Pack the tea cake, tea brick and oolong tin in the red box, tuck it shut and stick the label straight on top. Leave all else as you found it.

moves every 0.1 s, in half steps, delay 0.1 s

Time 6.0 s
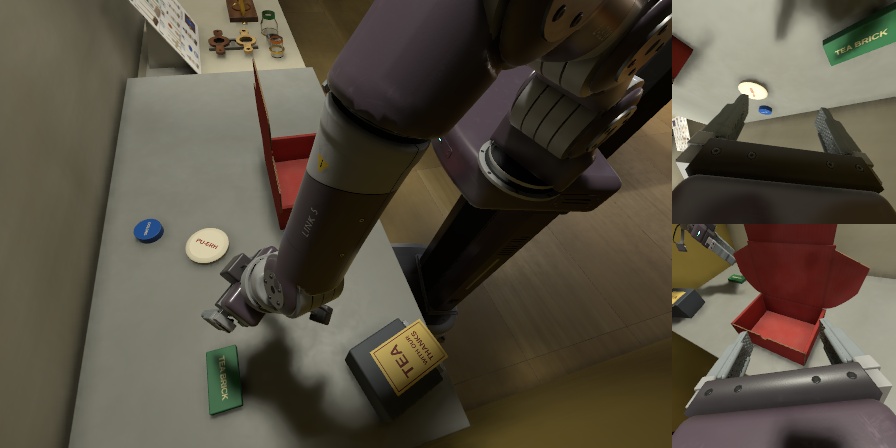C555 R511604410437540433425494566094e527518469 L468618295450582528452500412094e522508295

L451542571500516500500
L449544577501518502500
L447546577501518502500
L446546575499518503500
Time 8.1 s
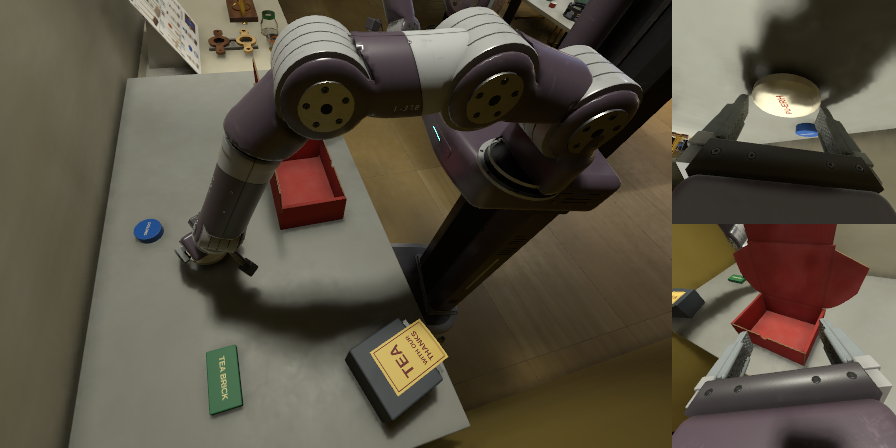C555 R511604410437540433425494566094e527518469 L441646333459582539431501427093e501541317

L500498500501500502496
hold
L502498499
hold
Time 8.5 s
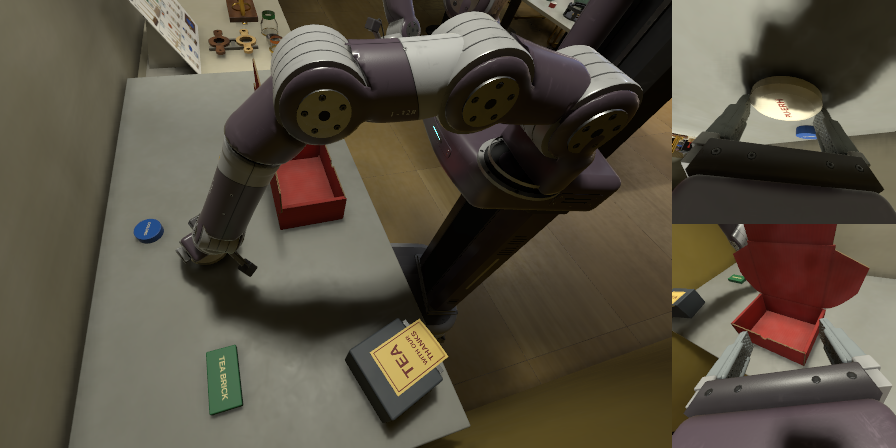C555 R511604410437540433425494566094e527519469 L440647333458582540431500427089e501541317

L502488499500500500496
L502472499
L519460493
L544460480
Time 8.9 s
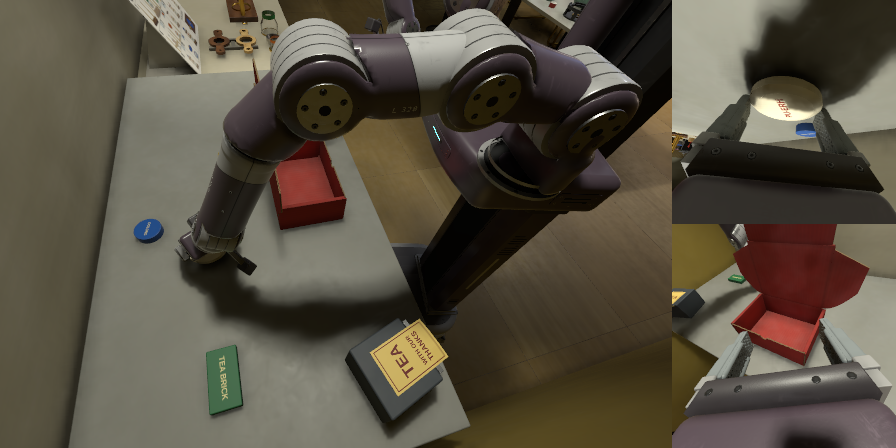C555 R511604410437540433425494566094e527519469 L441643333458582539432500427089e502536316

L571470467500498500500
L591482457
L602490453
L605492451501498497500
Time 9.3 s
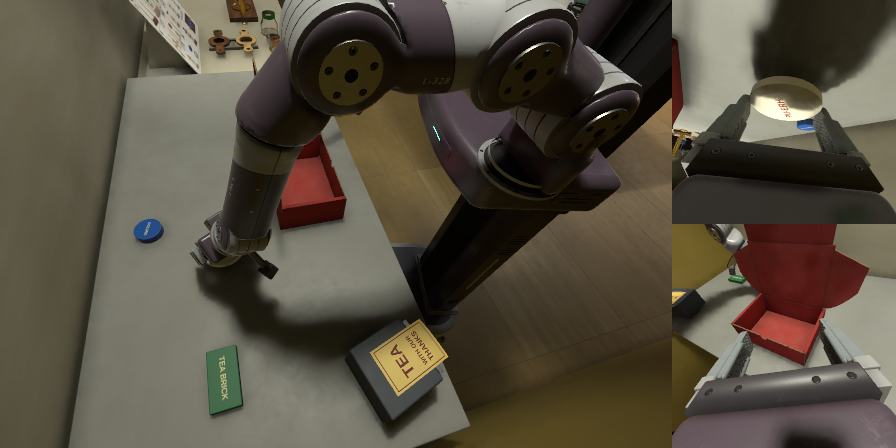C555 R511604410437540433425494566094e527519469 L456638325457582539432499426089e508526309

L607490455501496497500
L608486463500494500500
L607480477500492500500
L604470497500488500500
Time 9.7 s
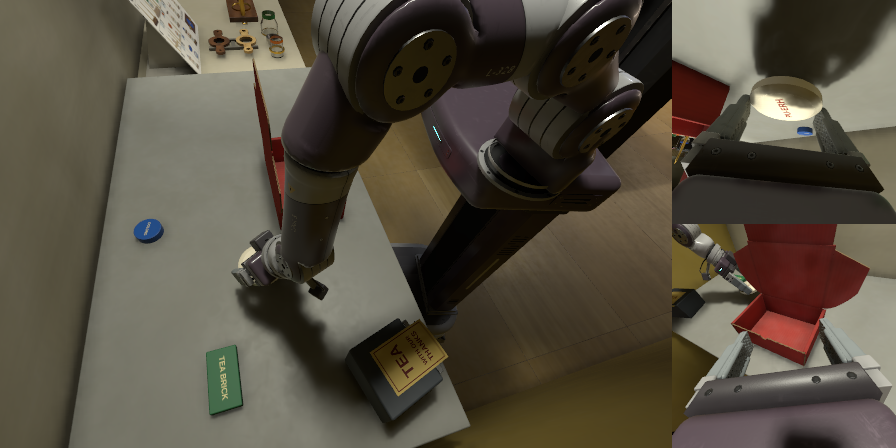C555 R511604410438540433425494566094e527519469 L479636316456582537435499424089e517519299

L595462522501482497500
L583456546501476497500
L562456568500472500500
L536458585500470500500
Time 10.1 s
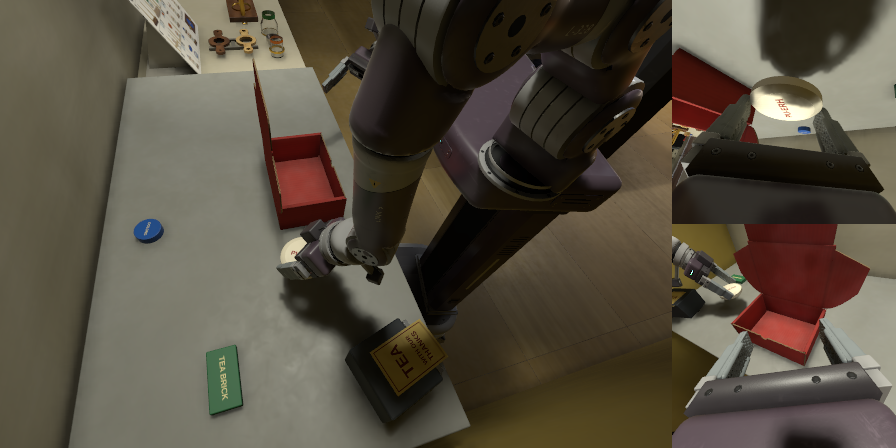C555 R511604410437540433425494566094e527519469 L497627322451582530448500414089e524510306

L514464594499468498500
L498470598500466500500
L486476598500466500500
L477482598500464500500
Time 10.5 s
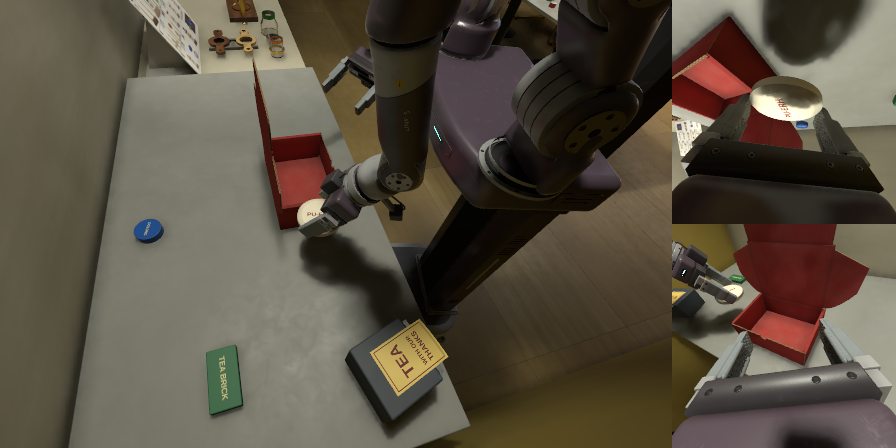C555 R511604411437540433425494566094e527518469 L499620343445582516471500404089e525504338

L471490595501462502500
L464498592499458503500
L459508585498456501500
L459516581500456500500
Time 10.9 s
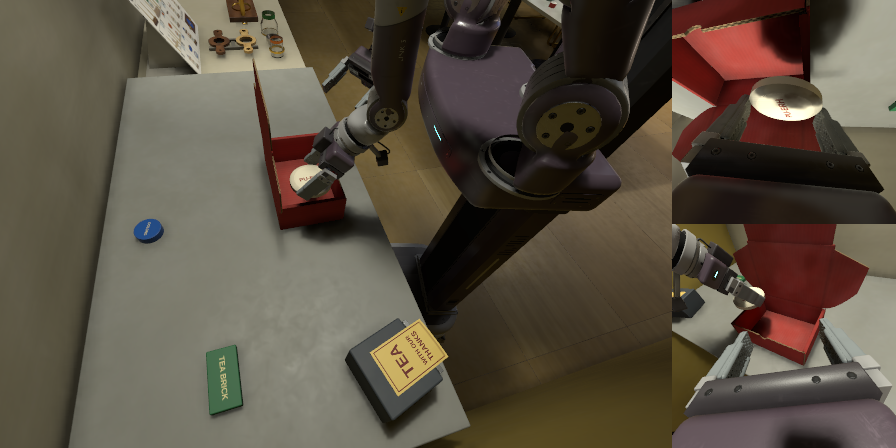C555 R511604411437540433425494566094e527518469 L492619364443582498502499400089e531504364

L467518567503462501500
L477512544503472501500
L486506523501482502500
hold
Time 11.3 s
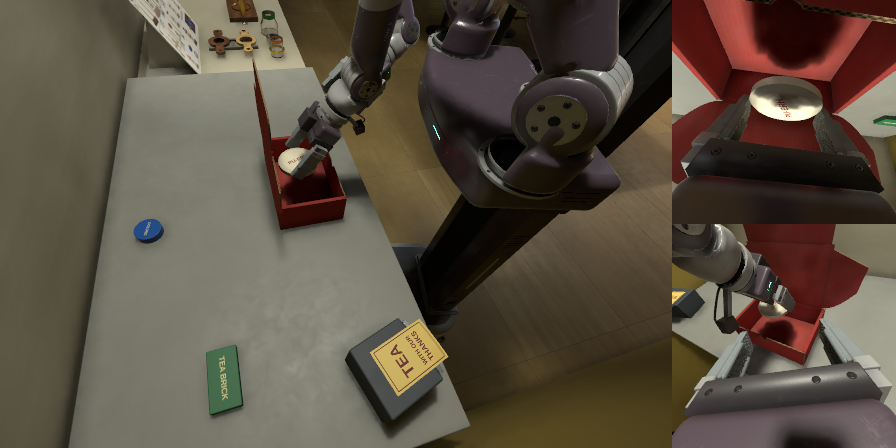C555 R511604411437540433425494566094e527518469 L485623377445582484527500404089e530509375

L502498499
hold
hold
hold
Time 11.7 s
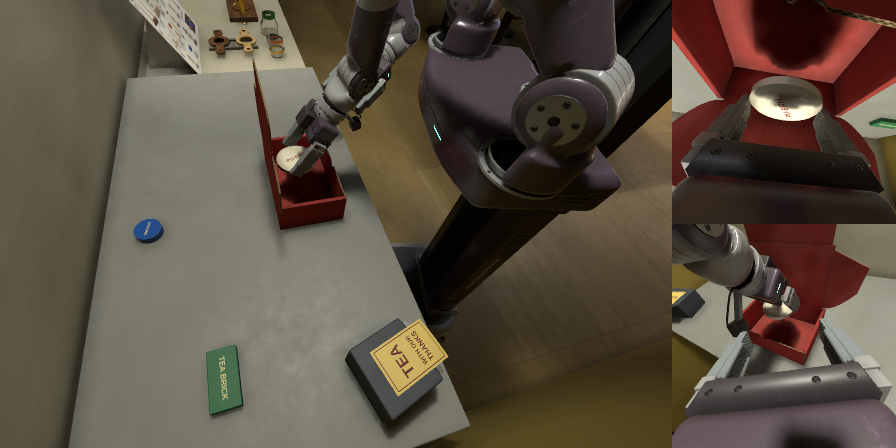C555 R511604411437540433425494566094e527518469 L485623378445582483528500404089e531509375

hold
L502498495
hold
hold
L501498497
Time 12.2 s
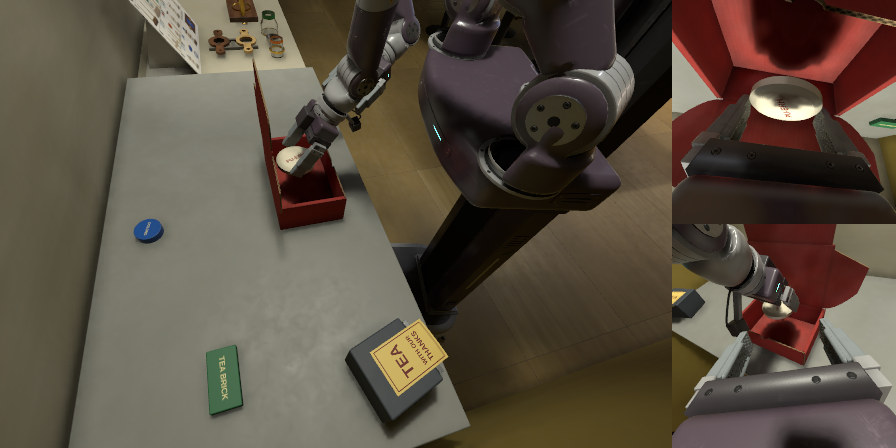C555 R511604411437540433425494566094e527518469 L484623377445582483528500404089e530509375

hold
L502500499
L503514501
L501532502
L501554502
L503570501
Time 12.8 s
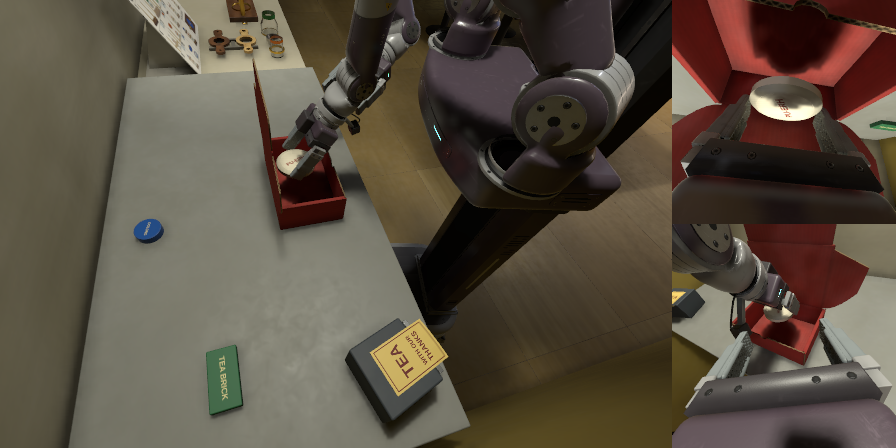C555 R511604411437540433425494566094e527518469 L484628378445582483529499404089e528516377

L504574499502500499500
L504570499
L504552499
L504534499500500500510
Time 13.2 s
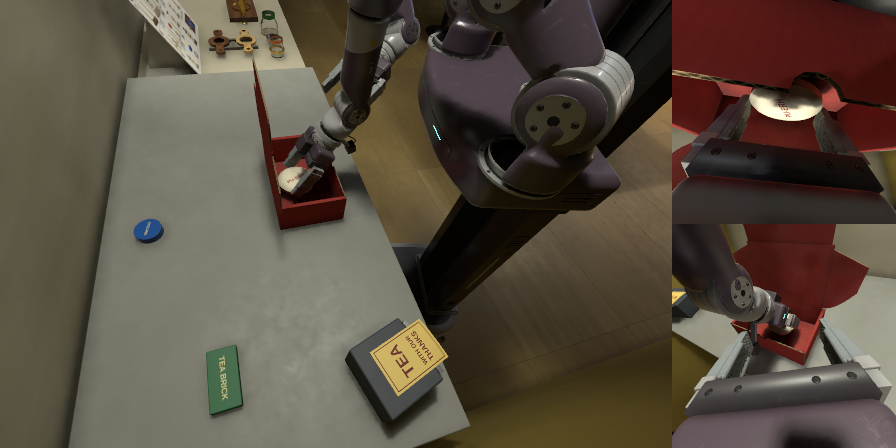C555 R511604411437540433425494566094e527518469 L484644378445582483529500404089e525530380

L502514499
hold
hold
L501496497
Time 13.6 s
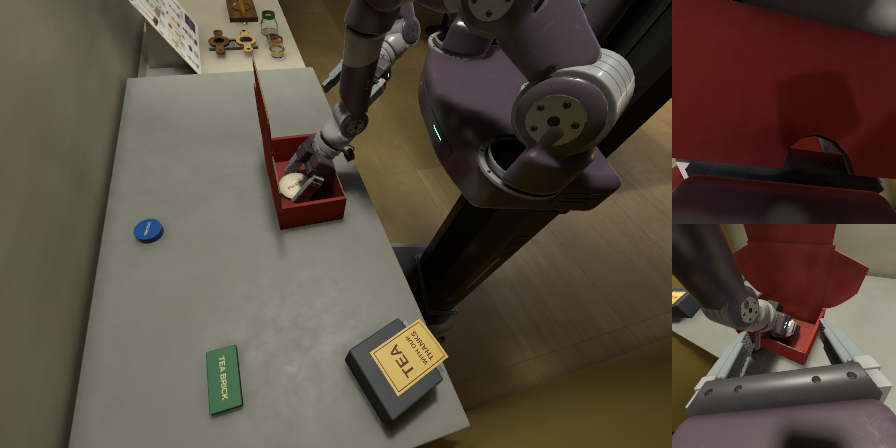C555 R511604411437540433425494566094e527519469 L484647378445582483529500404094e525532380

L504482499
L507462501
L512434502
L515412500
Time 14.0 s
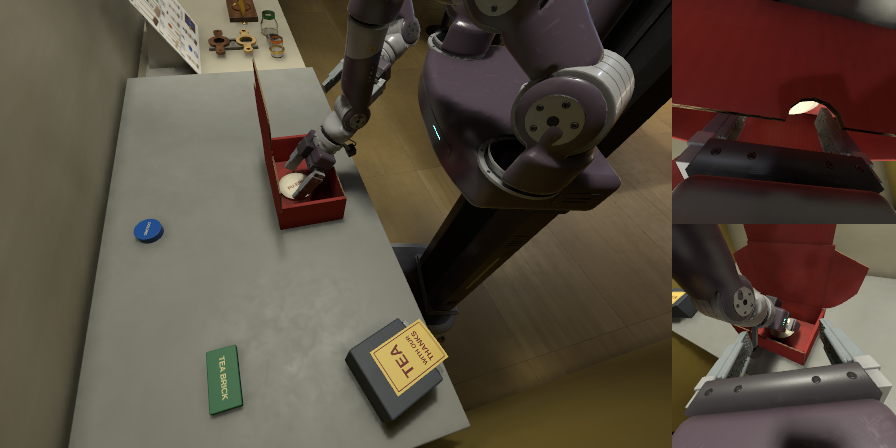C555 R511604411438540433425494566094e527519469 L485639379445582483529500404094e527524380

L519410488
L520420468500496500496
L522440437500492500500
L524460410500490500496
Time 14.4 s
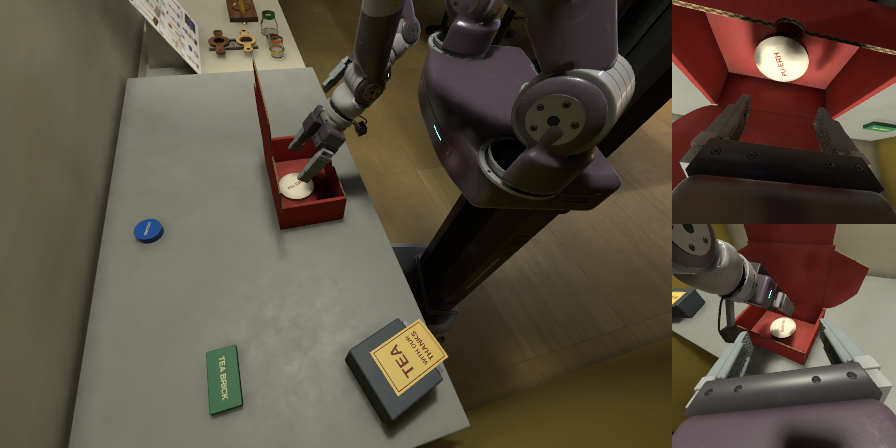C555 R511604411437540433425494566094e527519469 L490622372445582483531500405090e532507373

L529472396498486501500
L532480392498482501496
L535486393497478499500
L534490392499476498496e484488448
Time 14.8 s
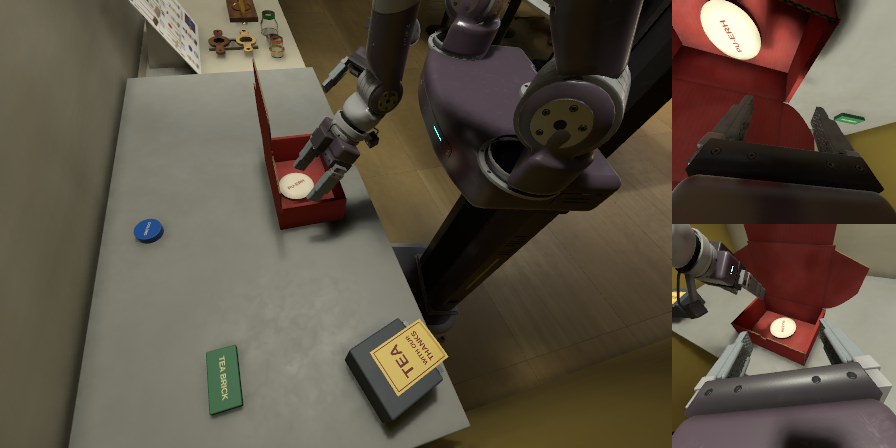C555 R511604411438540433425494566094e527519469 L496618350448582476542500409082e531502361

L533494390500472500500
L531500389498470501500
L526504388498468501500
L522508388498464501500
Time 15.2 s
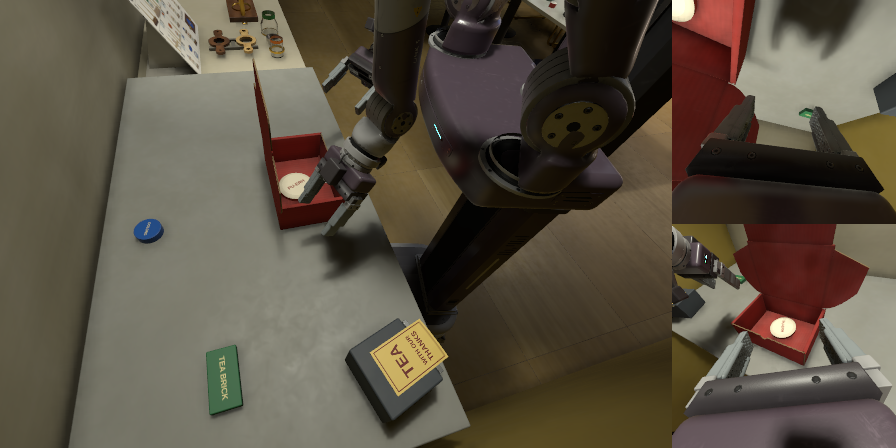C555 R511604411437540433425494566094e527519469 L502617326454582466560501420078e527501347

L514512389498458501500
L504518391497454499500
L490522394497452499500
L476524398498448501500
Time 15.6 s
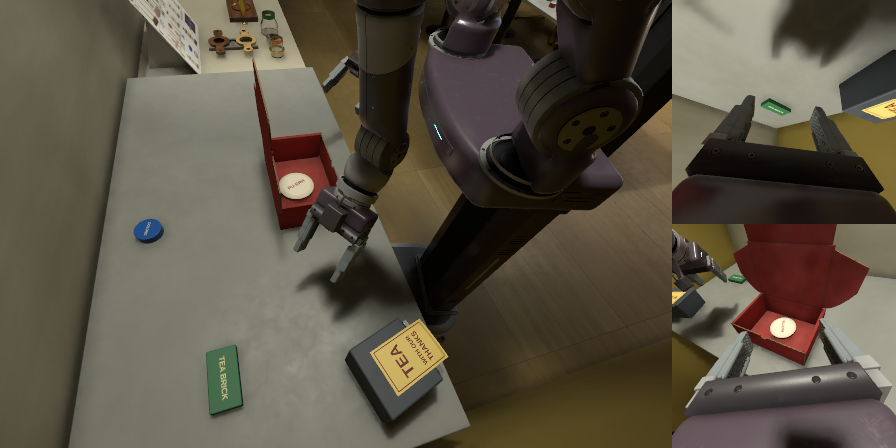C555 R511604411437540433425494566094e527519469 L502621303468582453583500444078e521505331

L464528405500446500500
L450530412500448500500
L437530424498450501500
L428530434498450501500
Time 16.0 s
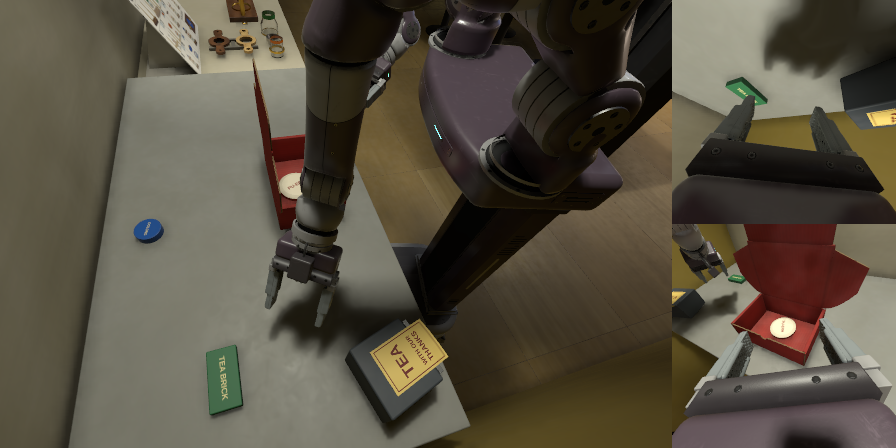C555 R511604410437540433425494566094e527519469 L491628284488582444598500479078e512513319

L422530445498452501500
L417528454498454501500
L415526461498458501500
L418526468499462503500
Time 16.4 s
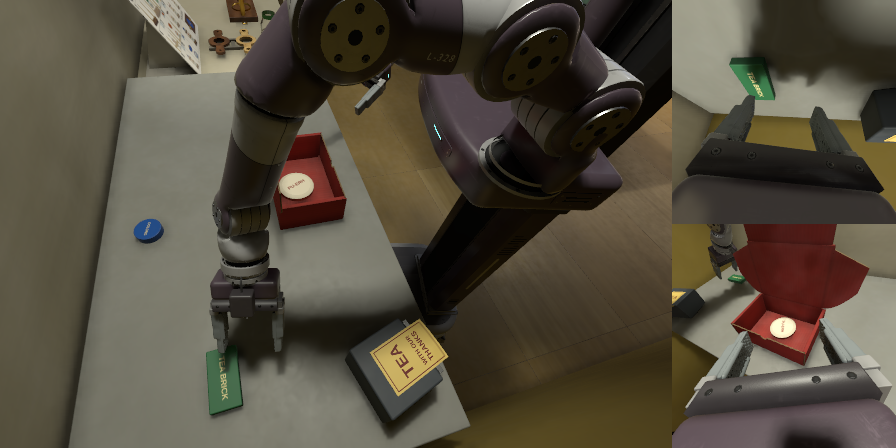C555 R511604410437540433425494566094e527519469 L473634273509582443599499514078e504528314

L435520479501472502500
L455514486501480502500
L480506493
hold
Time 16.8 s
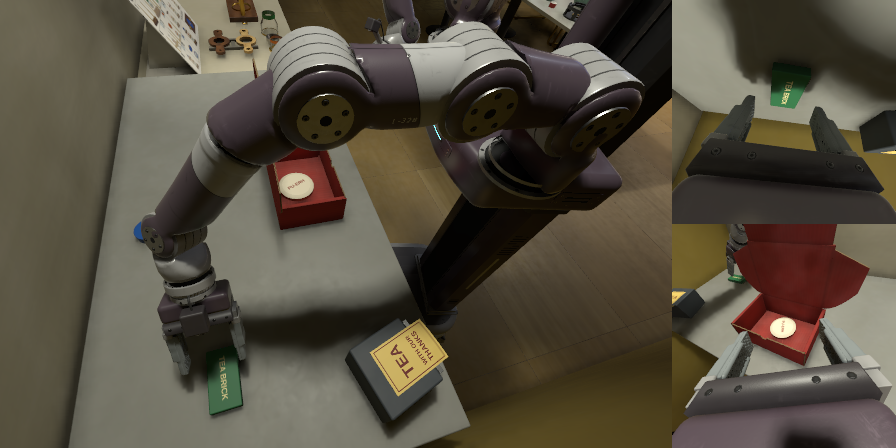C555 R511604410437540433425494566094e527519469 L463637270517582445596499530078e501541313

hold
hold
hold
hold
hold
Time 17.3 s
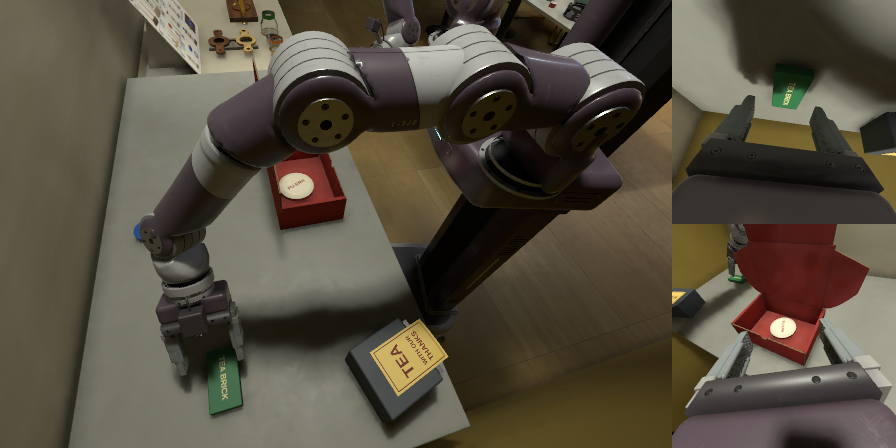C555 R511604410437540433425494566094e527519469 L463637270517582445596500529078e501541313

L503500501
hold
hold
hold
L508510493
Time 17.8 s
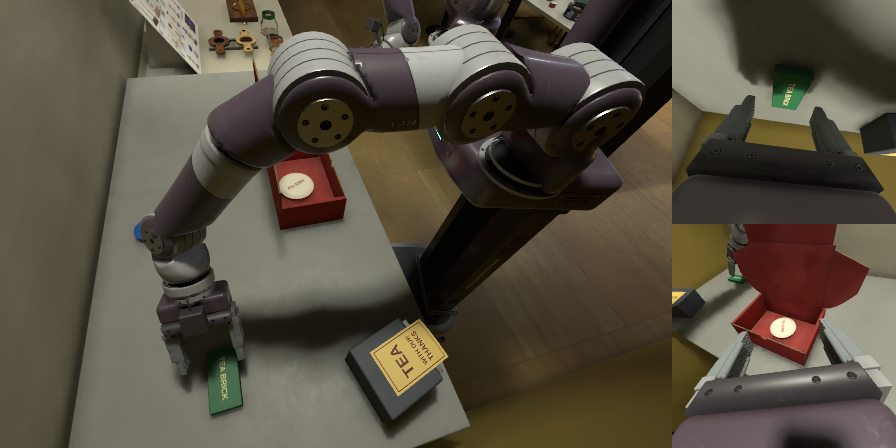C555 R511604410437540433425494566094e527519469 L463637270517582445596500529078e501541313

L513524484500498500500
L514534477
L514538475
L512534476
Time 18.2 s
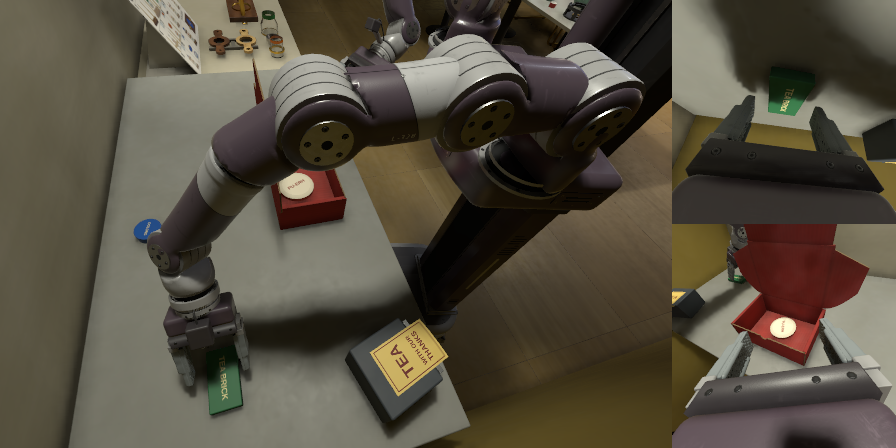C555 R511604410437540433425494566094e527519469 L466644266517582445595500530078e502547310

L510528481
L504516490
hold
L504500499
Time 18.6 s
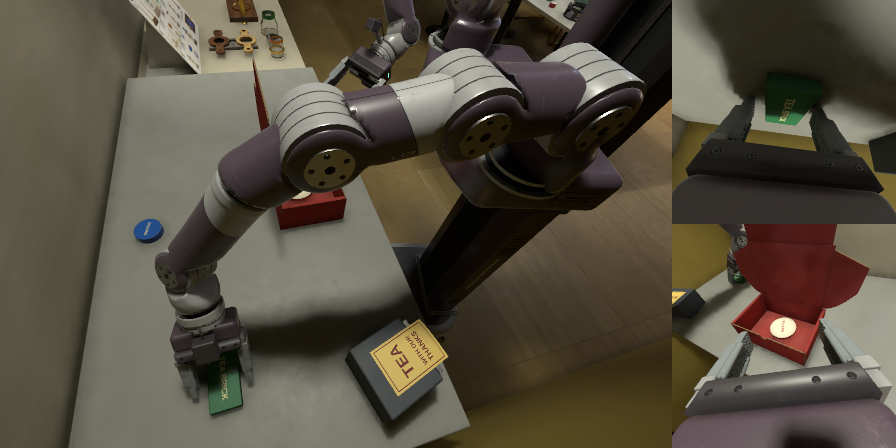C555 R511604411437540433425494566094e527519469 L466648263517582445595500530078e502551309

L504500499500500500496
hold
L502500499500500500496
hold
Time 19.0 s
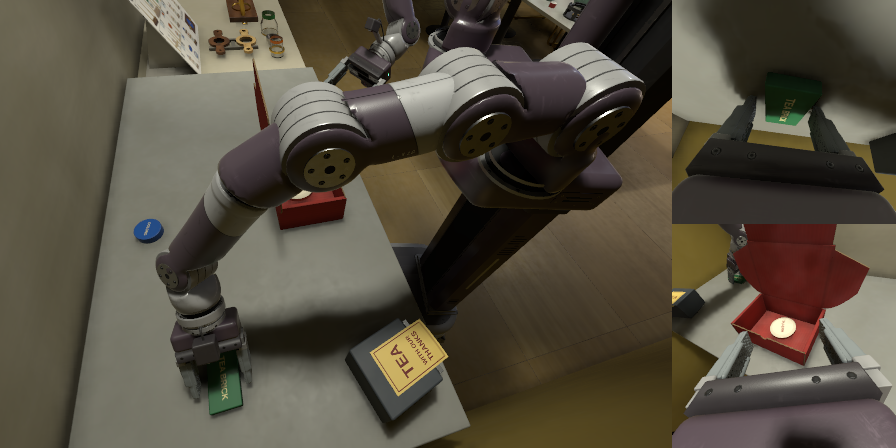C555 R511604410437540433425494566094e527519469 L466648263517582445595500530071e502551309

L504500499500500500496
hold
L504500499499500498496
hold
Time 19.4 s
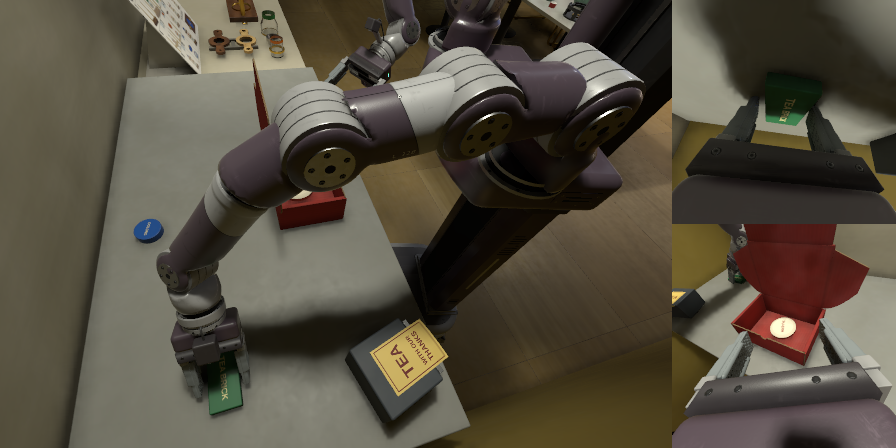C555 R511604410437540433425494566094e527519469 L466648263517582445596500529063e502551309

L503500501500500500496
hold
L503500501502500499496
hold
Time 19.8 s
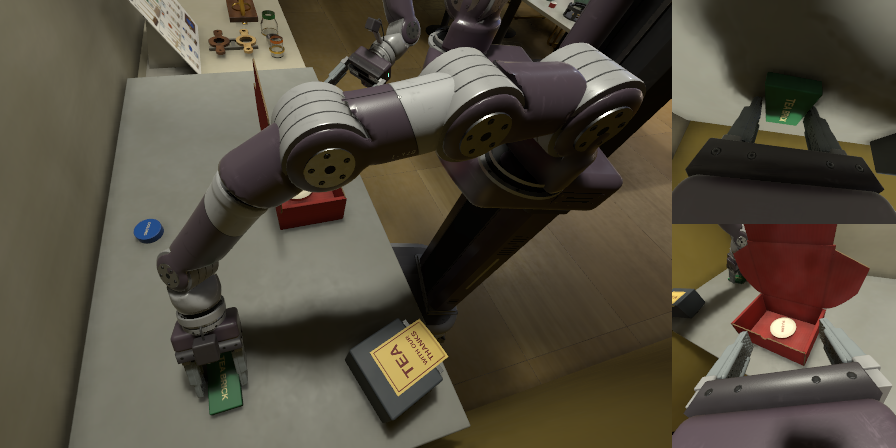C555 R511604410437540433425494566094e527519469 L466648263517582445596500529056e502551309

L504500500500500500496
hold
L504500500499500498496
hold
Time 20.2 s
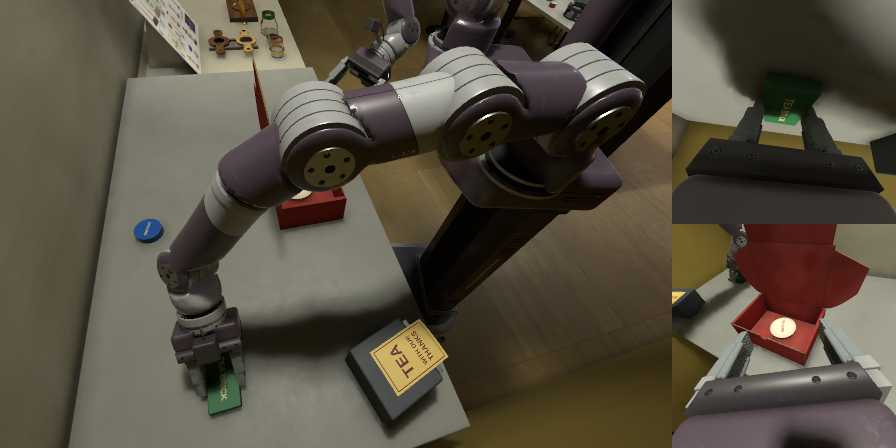C555 R511604410437540433425494566094e527519469 L467648263517582445596500529052e502550309

L502496499
L502482499
L504464500
L521444509501506502500
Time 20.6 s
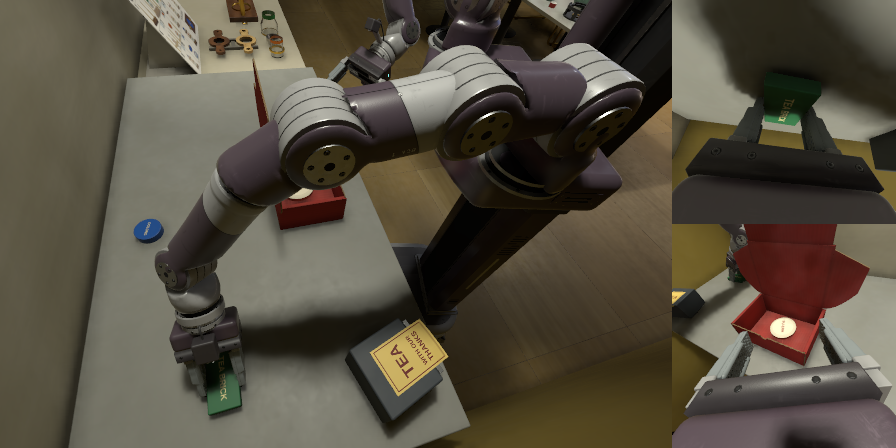C555 R511604410437540433425494566094e527519469 L467645263517582445596500529052e502547309

L540432520500514500500
L558428531500522500500
L569430539501528497500
L574436550501530497500
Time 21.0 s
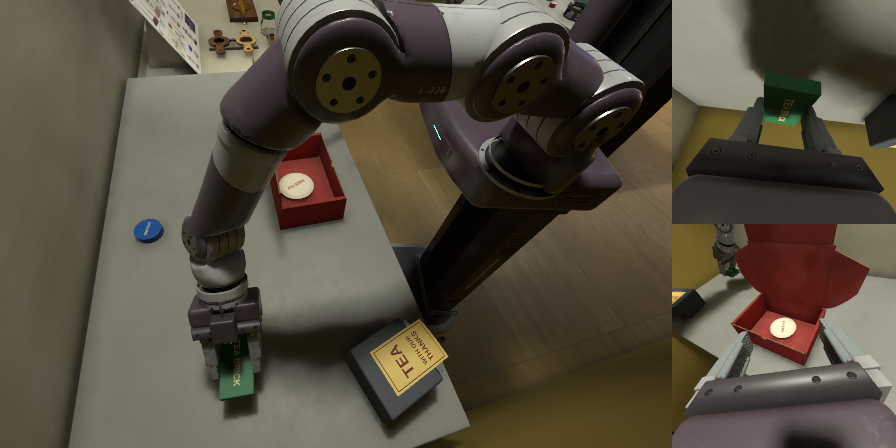C555 R511604410437540433425494566094e527519470 L478631269507582443599501513052e506523311

L573440559501532497500
L568448568501532497500
L565454575502532499500
L558462585500534500500
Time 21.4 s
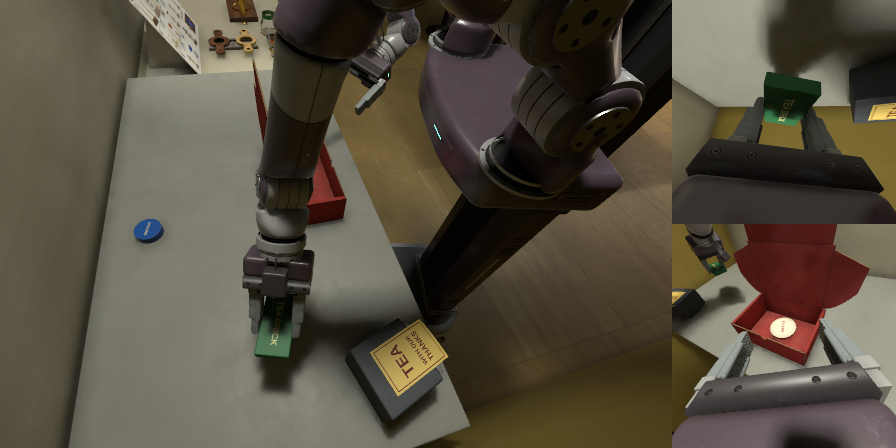C555 R511604410437540433425494566094e527519469 L492619284493582443599501488052e515506320

L551468589499534498500
L544474594499534498500
L538480599502534499500
L529486605502536499500
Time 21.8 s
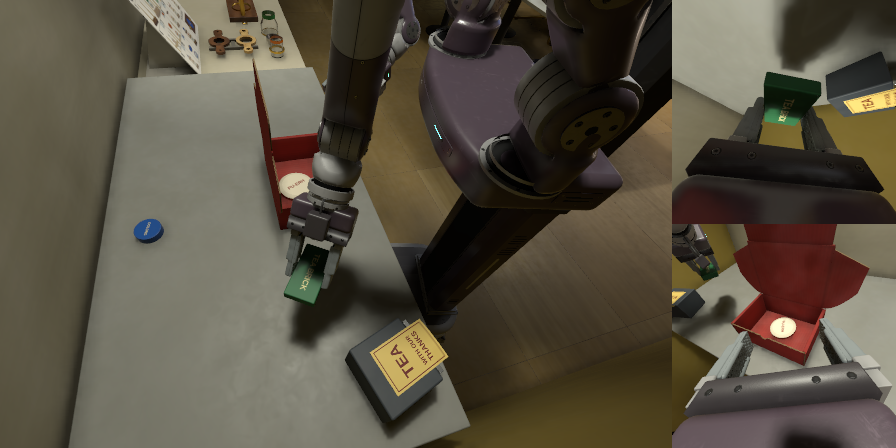C555 R511604410437540433425494566094e527519469 L501614304479582446593500464052e523498335

L522492608502536499500
L515498608500536500500
L507502609500536500500
L497506611502536499500
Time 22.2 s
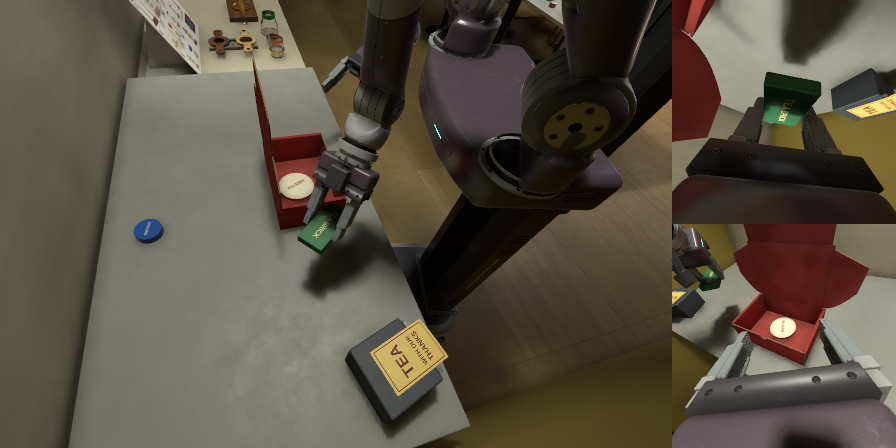C555 R511604411437540433425494566094e527519469 L505613328466581453580499440052e529497353

L489510612502536499500
L482514611502538499500
L473518610503538501500
L461522608503538501500
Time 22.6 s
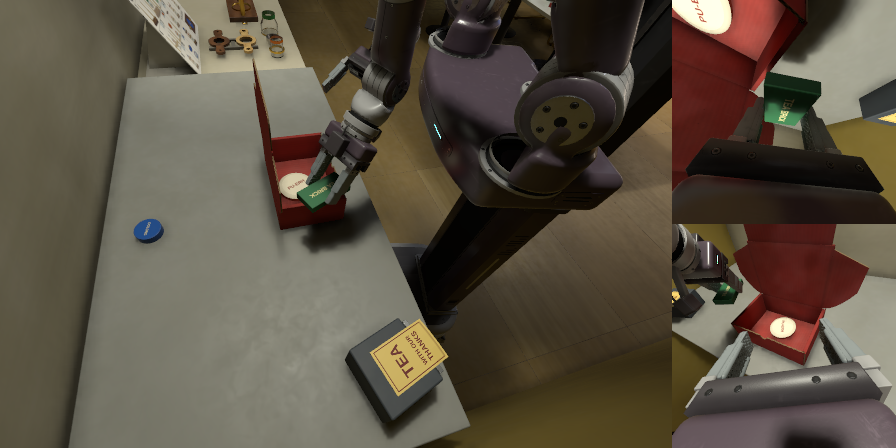C555 R511604411437540433425494566094e527519469 L501616352455582464561499421052e534500368

L452524601502540499500
L445526593502540499500
L441526584503536501500
L450518563503528501500
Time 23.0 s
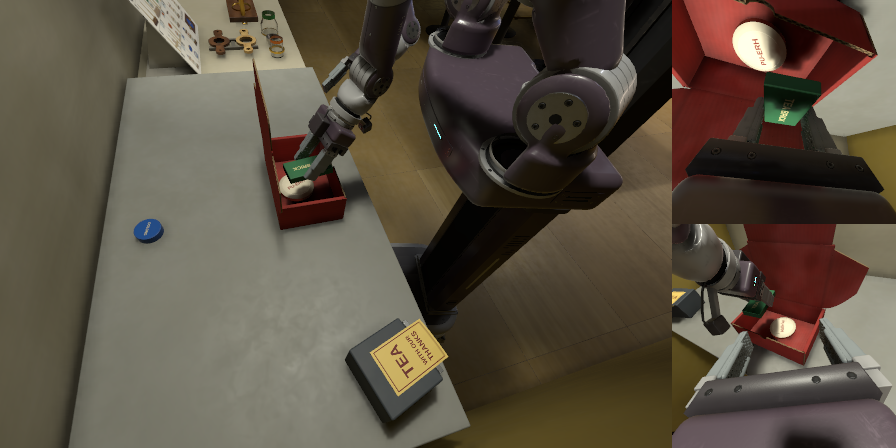C555 R511604411437540433425494566094e527519469 L489622372447582478538499407052e532507375

L465512542503520501500
L482504520503512501500
hold
hold
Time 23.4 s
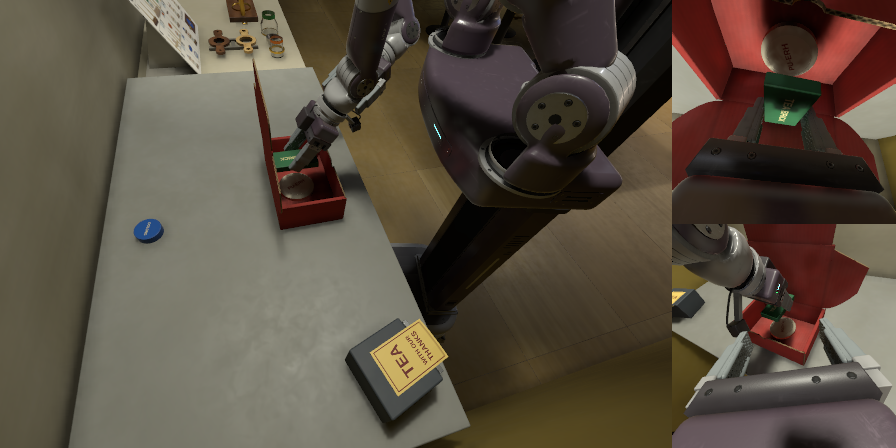C555 R511604411437540433425494566094e527519469 L485624378445582484528500404052e530510375

hold
L501510502
L500526504
L500544504
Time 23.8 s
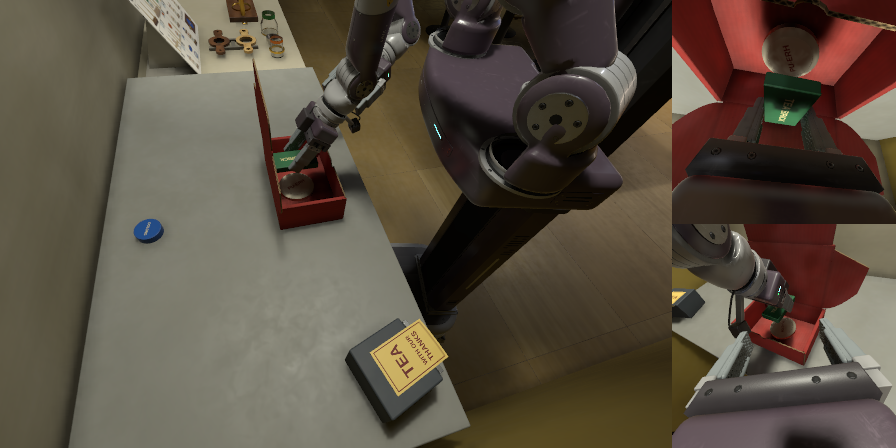C555 R511604411437540433425494566094e527519469 L484626378445582484528500404052e529512376

L501558502
L502560499
L504556499
L502542499
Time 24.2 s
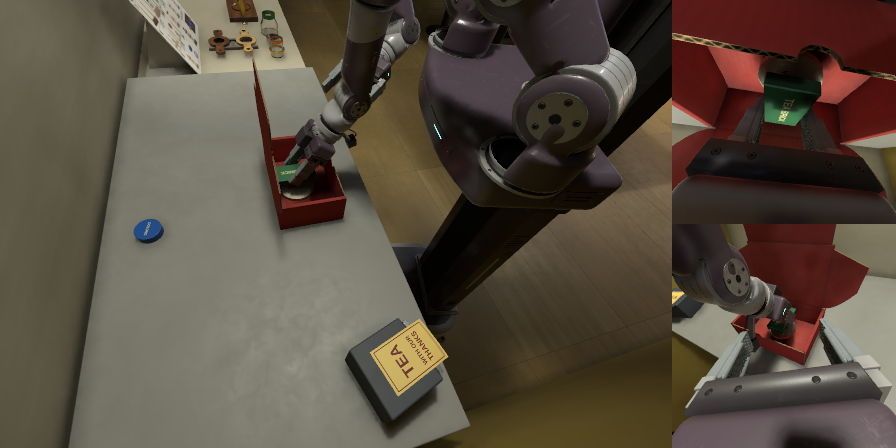C555 R511604411437540433425494566094e527519469 L484639379445582484529500404052e526524379

L502526499500500500516
L502510499
hold
hold
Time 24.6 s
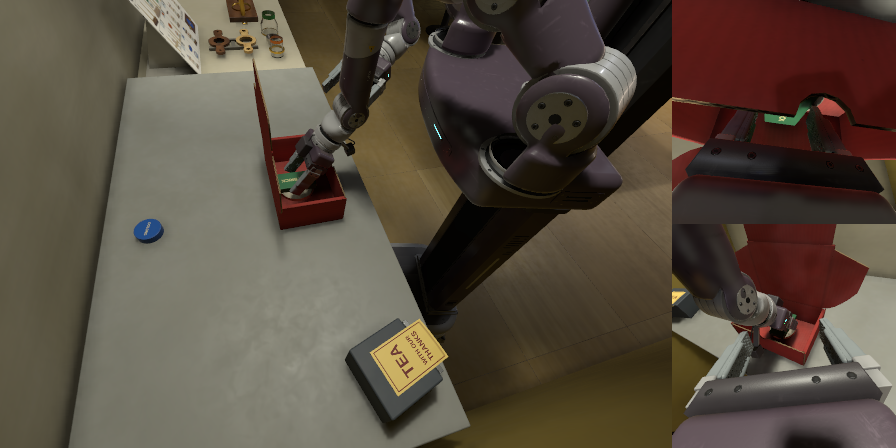C555 R511604411437540433425494566094e527519469 L484643379445582483529500404068e526528380

L503496497
L506482498
L509462501
L513436501
L517418495
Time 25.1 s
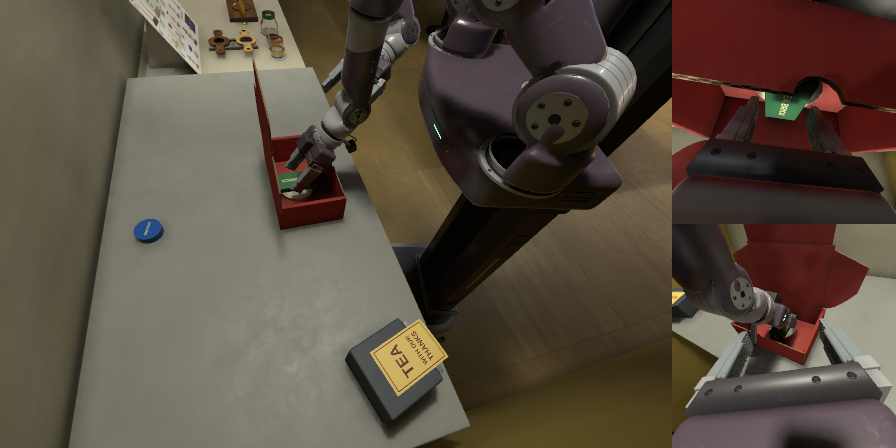C555 R511604411437540433425494566094e527519469 L485637379445582484528500404068e528520379

L521426472500502500500
L521440444499506503504
L520458416499508503500
L521472401499510503507
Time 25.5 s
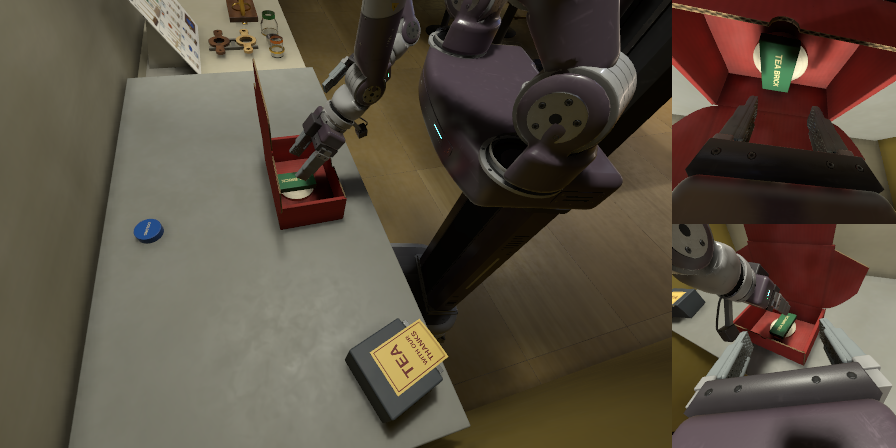C555 R511604411437540433425494566094e527519469 L489623371444581486525500403072e531507370

L521478397499510503500
L521478397500510504503
L519480397498510505500
L516482399498510505500
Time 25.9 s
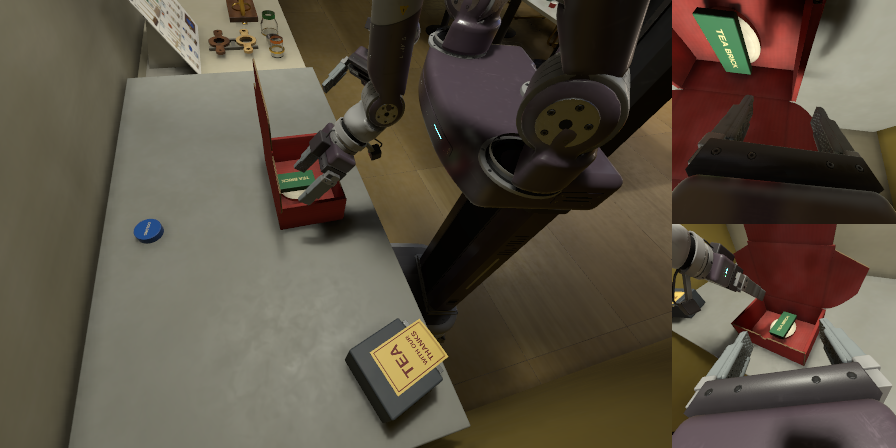C555 R511604411438540433425494566094e527519469 L493618349441580490517501401082e529503352

L511482399500512504500
L505484399500512504500
L496486398500514504500
L486492400500516506500
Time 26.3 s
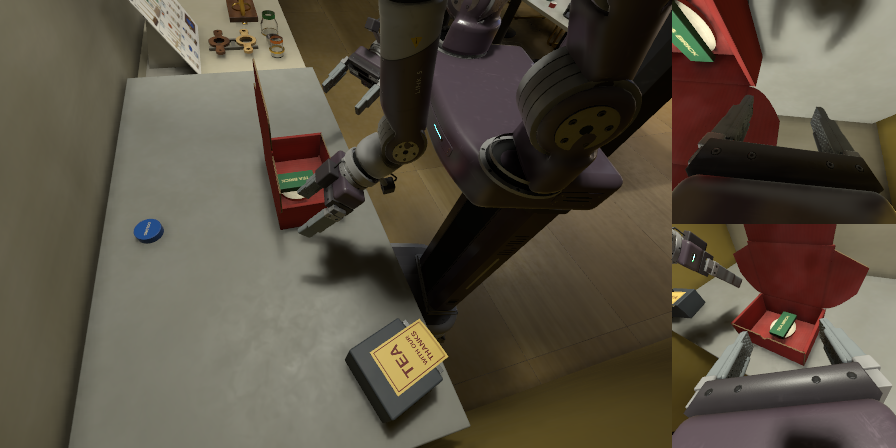C555 R511604411438540433425494566094e527519469 L494615327437578496507500400082e528501326

L468498409501518508500
L451506421499520509500
L433516445499522507500
L419524470500520506500
